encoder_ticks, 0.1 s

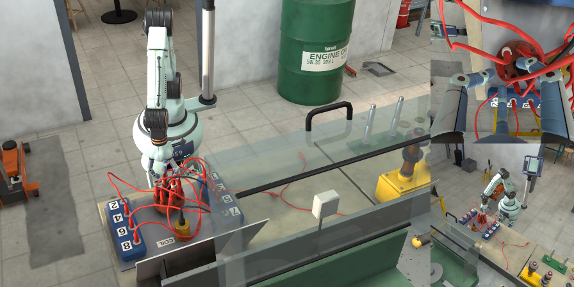R joints 23 11 127 5 35 -1, 334 -143 163, 1 0 -100, 90 -43 1, 45, tips 0 -24 146, 42 10 148, -21 12 147. Torso joints 282. Base. Camera 1616 -425 1280, -74 29 -60, 38 92 -3
2306,2171,3489,2107,2446,2037,45,0,-24,146,42,10,148,-21,12,147,282,0,0,2048

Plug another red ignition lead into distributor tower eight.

2303,2154,3479,2092,2480,2127,46,0,-24,146,42,12,148,-21,12,146,282,0,0,2048
